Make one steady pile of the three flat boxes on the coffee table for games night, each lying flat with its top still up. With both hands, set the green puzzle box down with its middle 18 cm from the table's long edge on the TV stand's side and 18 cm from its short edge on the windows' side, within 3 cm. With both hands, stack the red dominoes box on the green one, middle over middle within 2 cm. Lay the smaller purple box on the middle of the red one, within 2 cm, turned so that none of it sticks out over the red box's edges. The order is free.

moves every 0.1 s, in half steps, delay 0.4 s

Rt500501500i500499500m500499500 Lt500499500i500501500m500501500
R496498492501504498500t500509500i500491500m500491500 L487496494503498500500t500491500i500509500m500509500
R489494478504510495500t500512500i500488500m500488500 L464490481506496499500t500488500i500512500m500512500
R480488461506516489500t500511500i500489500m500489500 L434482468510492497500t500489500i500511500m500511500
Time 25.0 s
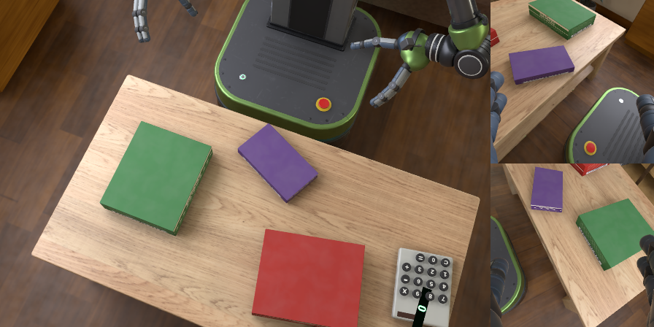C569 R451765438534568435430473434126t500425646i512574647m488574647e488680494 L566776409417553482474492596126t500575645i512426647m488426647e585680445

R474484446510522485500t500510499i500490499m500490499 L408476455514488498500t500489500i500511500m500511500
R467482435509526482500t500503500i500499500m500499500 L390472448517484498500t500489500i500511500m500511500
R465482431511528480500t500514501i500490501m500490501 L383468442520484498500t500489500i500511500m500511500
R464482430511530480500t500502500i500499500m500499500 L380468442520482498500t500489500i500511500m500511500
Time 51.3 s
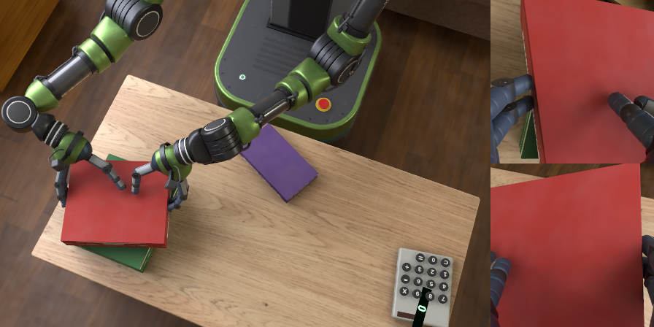C569 R405805348529571435404523483126t500428646i512571647m488571646e432759442 L441806345454577457411462526072t500545645i512455647m488456646e548777421

Li500517499
hold
Li500516499m500514500
R504498501t500497500i500485505m500483506 L503496502t500504500i500512499m500510500
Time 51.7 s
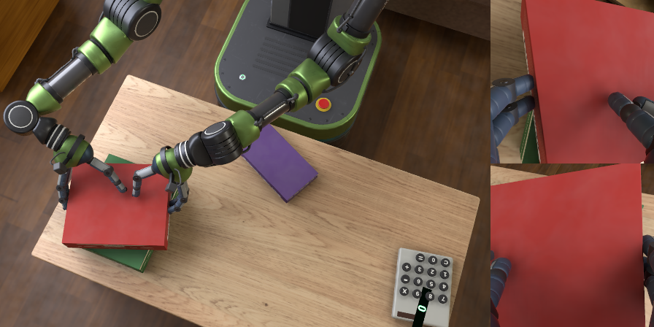C569 R405807348529571435404523483126t500428646i512572647m488572646e432759442 L441808344454577456411462526071t500545645i512457646m488457646e548777420

R484498500i500486505m500484506 L522496502i500511500m500509501
R470490502t500497500 L536488500
R465472503i500490504m500488504 L541472500500500503500i500508500m500506500
R473446504i500497502m500495502 L537446499i500502500m500499500
R491418505i500509498m500506499 L535420497500496500500i500491500m500491499
R525414510i500513496m500514496 L549408490500490500500i500488500m500489500
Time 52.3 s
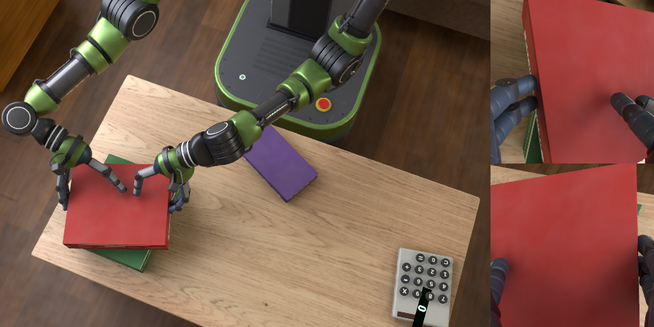C569 R403807347530570436405524482121t500425646i512564650m488563650e429756440 L444807345453577457412461526069t500548645i512462647m488462647e550778421

R571428521i500512495m500514495 L576412482500484500500i500489500
R609456531 L604434473500480500500m500495500
R631480535 L623452468500480500500
R638494536 L630466466500480500500
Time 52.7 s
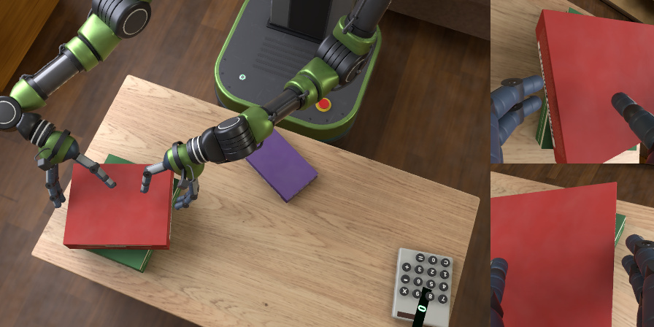C569 R400797348530570436405524482124t500425646i512567650m488564651e428755441 L450796344453577456412461525073t500549645i512459647m488457647e553779422

R641500535 L633472465500478500500
R639502537 L631474464500478500500
R638502536 L627474466500478500500
R638502536500494500500 L617476468500482500500
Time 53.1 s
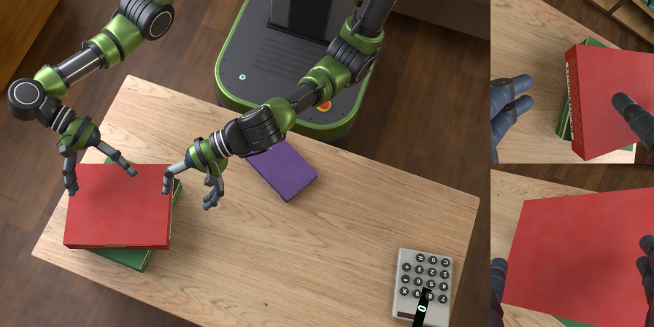C569 R422791353530571436405524482126t500425646i512574646m488574647e442770449 L471786338459577451409460514079t500549645i512453647m488453647e561782424

R636502535502484504500 L602480474501484498500
R636502535505476509500 L580482480501486498500
R635502533506472512500 L558488485
R636504535506470515500 L539492490498494499500
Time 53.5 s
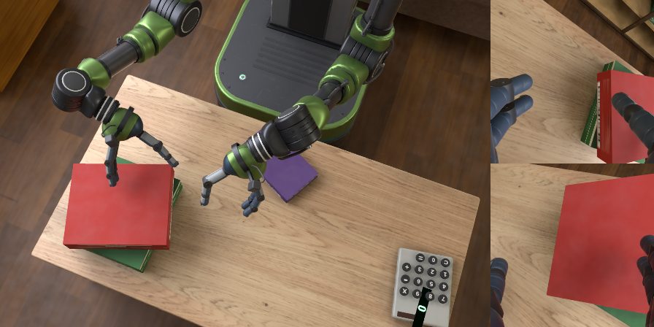C569 R442792358530571436405524482126t500425646i512574646m488574647e457779459 L490783332464577447409460504079t500549645i512453647m488453647e568784427

R636504535503470515500
R635512533503470515500
R632524534502470514500 L502498501500498500500
R626542531500472513500
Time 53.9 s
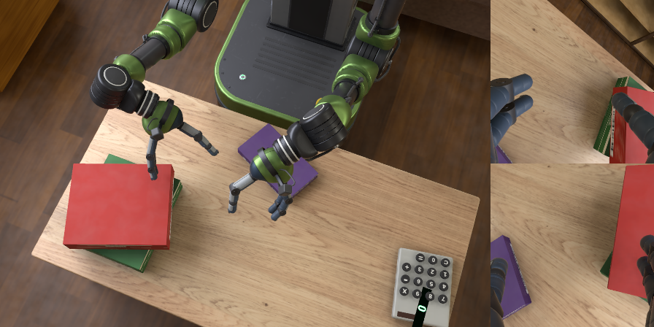C569 R465793364534575443407518469126t500425646i512574646m488574647e466783463 L501781329468577445408460498079t500549645i512453647m488453647e571785428

R620560532499472514500
R612570530497474513500
R606576528497474513500
R592572525497478510500
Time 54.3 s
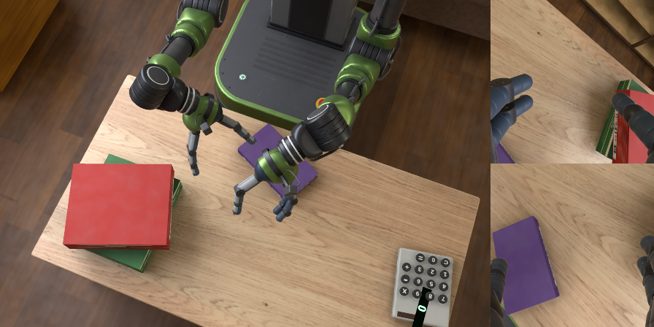C569 R489798370536579450413510452126t500425646i512574646m488574647e473785467 L502780329469577444408460497079t500549645i512453647m488453647e571785428

R581564521497480507500
R563550517496486505500 L500498500
R547536515498490503500
R530522511498494503500
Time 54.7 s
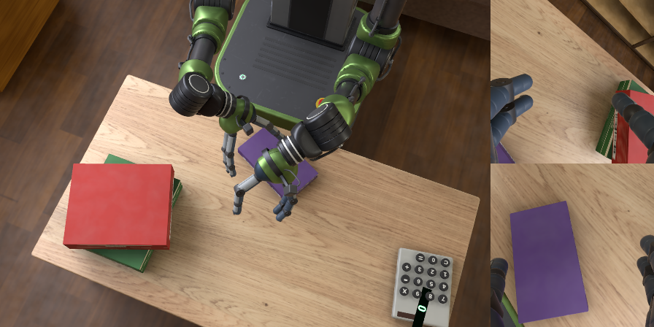C569 R505809373537581454419503441126t500425646i512574646m488574647e478786472 L502780329469577444408460497079t500549645i512453647m488453647e571785428

R516510505499496502500
hold
hold
hold
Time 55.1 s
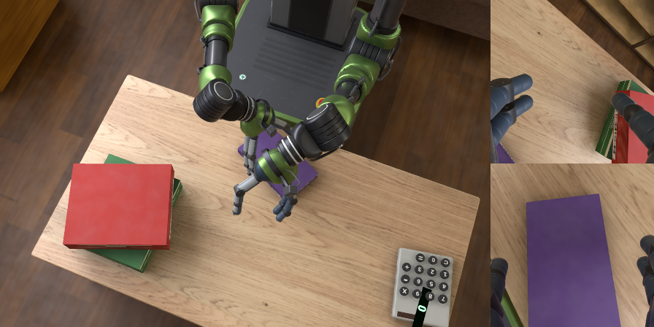C569 R514816376538581455423500436126t500425646i512574646m488574647e479786474 L502780329469577444408460497079t500549645i512453647m488453647e571785428

R497514500
R497530500
R497548500
R499554502
R499548502
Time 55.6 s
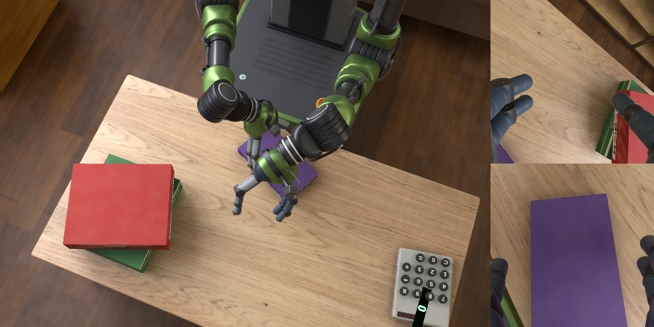C569 R515816376538581455424500435126t500425646i512574646m488574647e480786474 L502780329469577444408460497079t500549645i512453647m488453647e571785428

R499534502
R500518500
hold
hold
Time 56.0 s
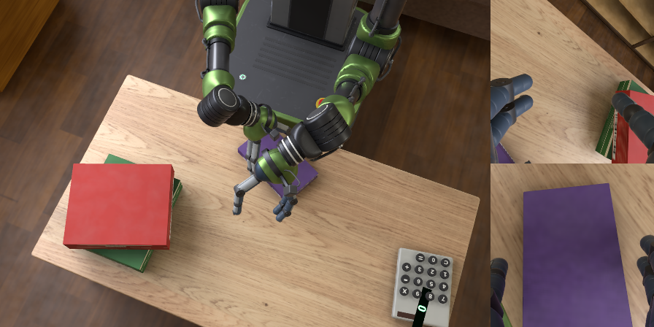C569 R515824376538581455424500435126t500425646i512574646m488574647e480787475 L502780329469577444408460497079t500549645i512453647m488453647e571785428

Rt500505500i500495500m500496500
Rt500512500i500488500m500488500
Ri500488500
Rt500510499i500491499m500490499
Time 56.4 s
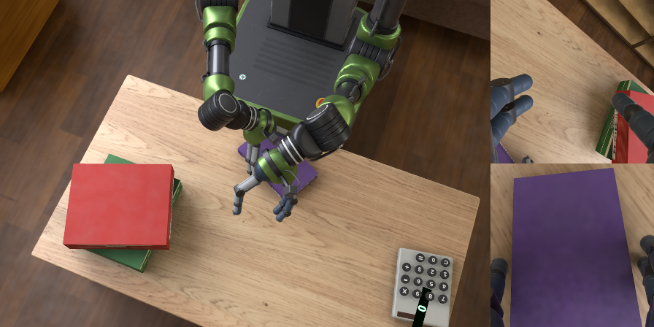C569 R515828376538581455424500435126t500425646i512574646m488574647e480787475 L502780329469577444408460497079t500549645i512453647m488453647e571785428

Rt500504501i500497501m500498501
Rt500515504i500489503m500490503
Rt500528504i500478504m500480504
Rt500530502i500476503m500477503
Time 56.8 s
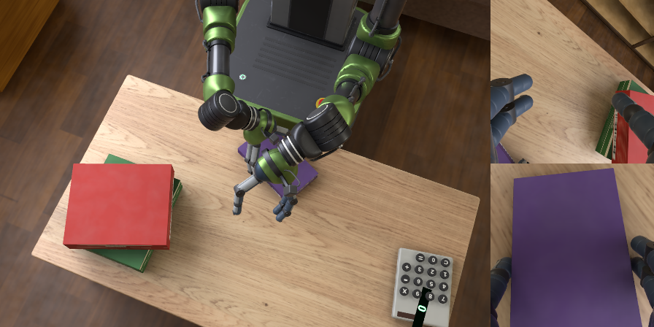C569 R515827376538581455424499435109t500436646i512561646m488562647e480787475 L502780329469577444408460497079t500549645i512453647m488453647e571785428

Rt500529501i500474502m500477502
Rt500531499i500471500m500474501
hold
Rt500531500
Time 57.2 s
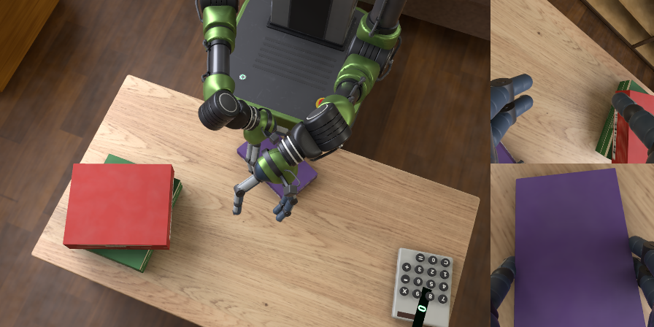C569 R515827376537581455424499435104t500440647i512561648m488561648e480787475 L502780329469577444408460497079t500549645i512453647m488453647e571785428

hold
R497494500
R493482499
R484466495501504498500
R472454490501510498500
R460446486500520500500
R453446483500532500500
R448446482498542499500
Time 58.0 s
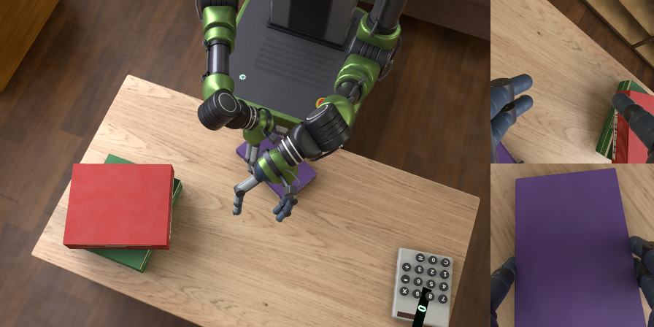C569 R513825375537581455423500436104t500440646i512561647m488561648e479787475 L502780329469577444408460497079t500549645i512453647m488453647e571785428

R447450480498548499500
R447450480498548499500
R445450479499548502500
R445450479499548502500
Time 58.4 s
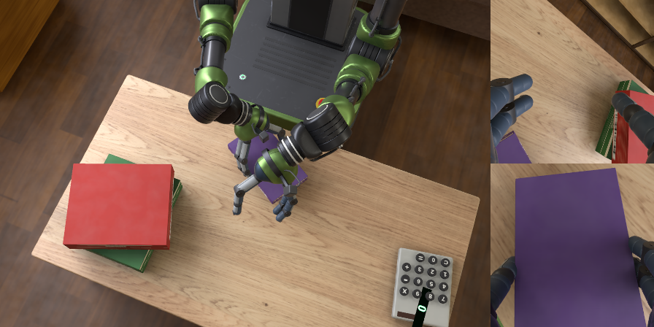C569 R505816372529581449413500451104t500440646i512561647m488561648e479787476 L502780329469577444408460497079t500549645i512453647m488453647e571785428

R445450479499548502500
R445450479500548500500
R445450479500548500500
R443452478500548500500
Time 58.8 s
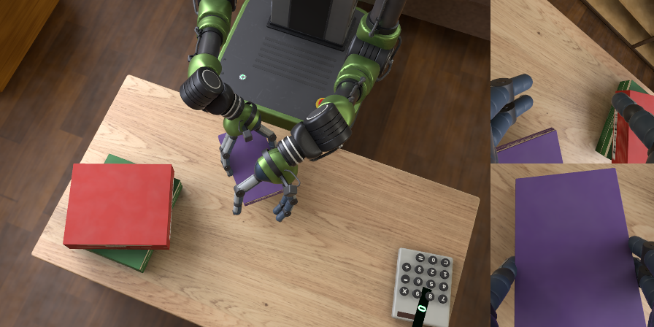C569 R497809369515581444404500474104t500440646i512561647m488561648e478787478 L502780329469577444408460497079t500549645i512453647m488453647e571785428

R443456478497548500500
R441460478497548500500
R438464476499550502500
R435468476499550502500
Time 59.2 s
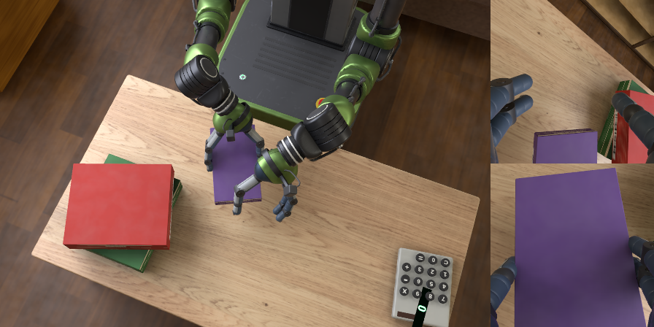C569 R485800365497581442400500505104t500440646i512561647m488561648e478787478 L502780329469577444408460497079t500549645i512453647m488453647e571785428

R433474475499548502500
R433480475500548500500
R430486472500548500500
R430488472499548502500
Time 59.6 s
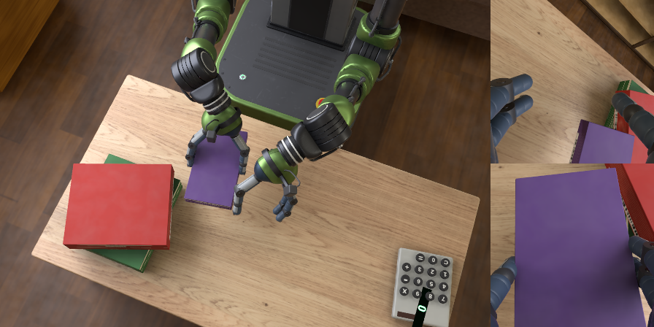C569 R476795361483581444404500529104t500440646i512561647m488561648e478786475 L502780329469577444408460497079t500549645i512453647m488453647e571785428

R429494474499548502500
R429494474499548502500
R429496474499548502500
R429496474499548502500
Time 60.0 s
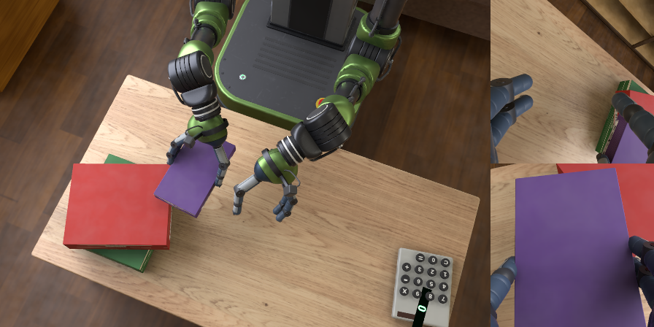C569 R464793357468581451416500555104t500440646i512561647m488561648e477786470 L502780329469577444408460497079t500549645i512453647m488453647e571785428

R429500474499548502500
R429500474499548502500
R429502474499548502500
R429504474500548500500
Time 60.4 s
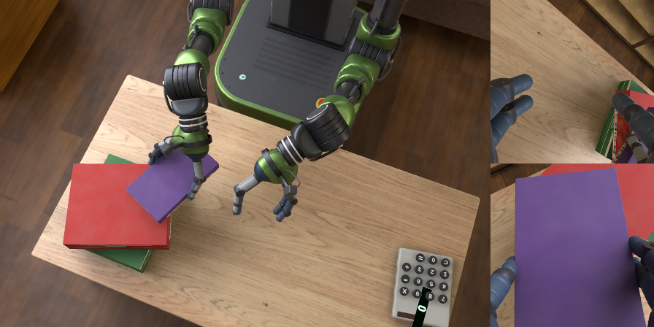C569 R450793352454581464437499578104t500440646i512561647m488561648e476784464 L502780329469577444408460497079t500549645i512453647m488453647e571785428

R429504474499548502500
R429506474499548502500
R429508474499548502500
R435510476499546502500
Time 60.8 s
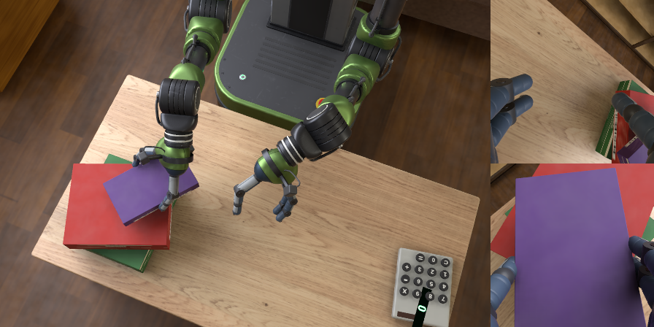C569 R439794348446581476458499591104t500440646i512561647m488561648e474781457 L502780329469577444408460497079t500549645i512453647m488453647e571785428

R441508478500540500500
R453506483499532502500
R463504486500526500500
R476504491499518502500
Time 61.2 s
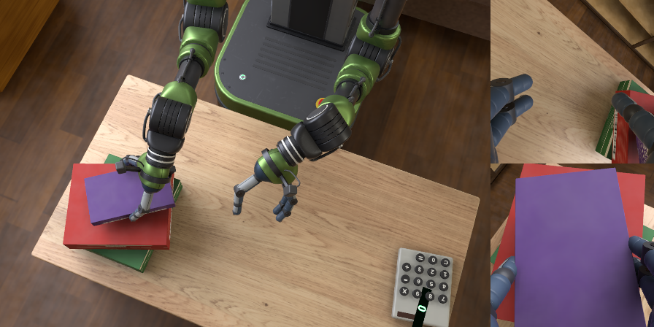C569 R425796344441581493488499599104t500440646i512561647m488561648e471777447 L502780329469577444408460497079t500549645i512453647m488453647e571785428

R488500496
hold
hold
hold
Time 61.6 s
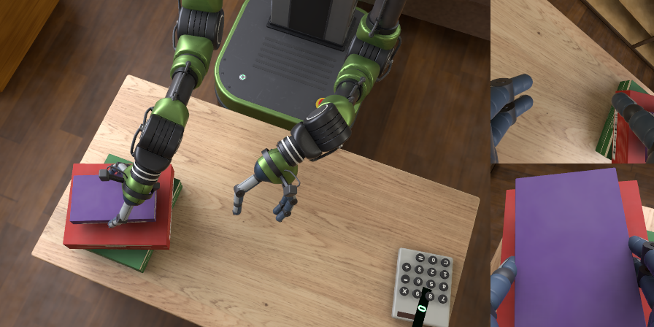C569 R419797342441581502502499600104t500440646i512561647m488561648e469773440 L502780329469577444408460497079t500549645i512453647m488453647e571785428

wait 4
R502498501
hold
hold
R503504502
R506512502
R509520505
R511524506
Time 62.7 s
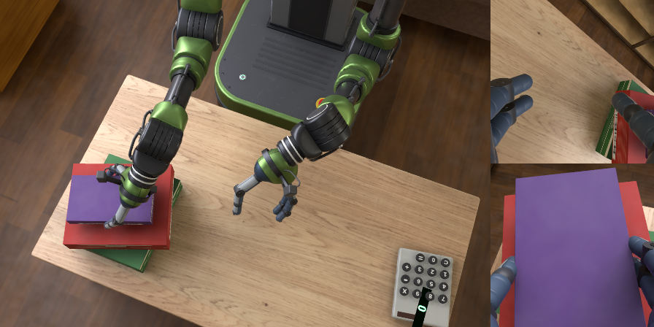C569 R419797341441580502503500600104t500440646i512561647m488561648e469773440 L502780329469577444408460497079t500549645i512453647m488453647e571785428

R511520506
R507514503
R504506501
R502502501t500523502i500478502m500481502
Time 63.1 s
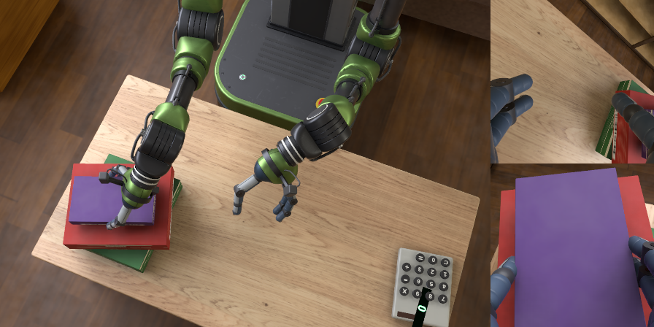C569 R420801342441580502503500600104t500440646i512561647m488561648e470773441 L502780329469577444408460497079t500549645i512453647m488453647e571785428

Rt500508501i500493501m500494501
Rt500499500i500501500m500501500
R500500503498500499500t500498500i500502500m500502500
Rt500497500i500503500m500503500
